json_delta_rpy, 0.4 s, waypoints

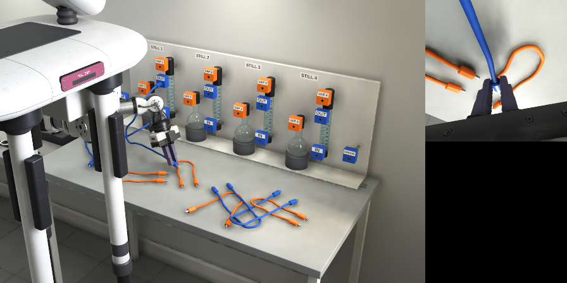R 632 15 42, -6 -37 -93, 99 -15 -1, 14. Base. Camera -820 -1004 999, 77 45 -44, 51 -86 1

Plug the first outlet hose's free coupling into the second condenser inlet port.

{"arm": {"position": {"x": 18.7, "y": -4.0, "z": 25.8}, "rotation": {"roll": -1.9, "pitch": 0.3, "yaw": 15.7}, "grip": 0.00}, "base": {"forward": -0.5, "left": 0.0, "turn_left": 0.0}}
